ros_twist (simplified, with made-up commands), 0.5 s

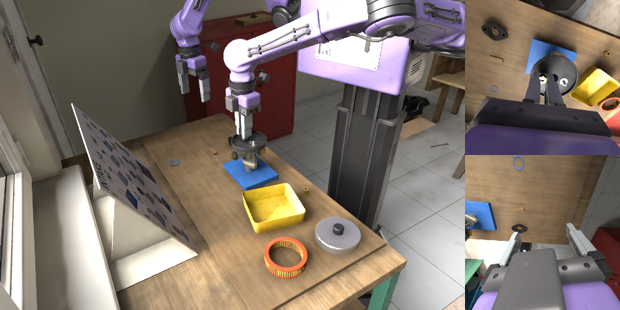R 415 -354 193, 0 0 -100, 0 -100 0, 94. L 436 -115 147, 0 0 -100, 17 99 0, 14. Base. Camera 1010 465 606, -56 -62 -55, -71 70 -6

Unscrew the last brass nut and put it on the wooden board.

right_twist: {linear: {x: 0.000, y: 0.000, z: 0.000}, angular: {x: 0.00, y: 0.00, z: 0.00}}
right_gripper: {position: 0.094}
left_twist: {linear: {x: 0.000, y: 0.001, z: 0.000}, angular: {x: 0.00, y: 0.00, z: 2.18}}
left_gripper: {position: 0.000}
cmd_vel: {linear: {x: 0.000, y: 0.000}, angular: {z: 0.000}}
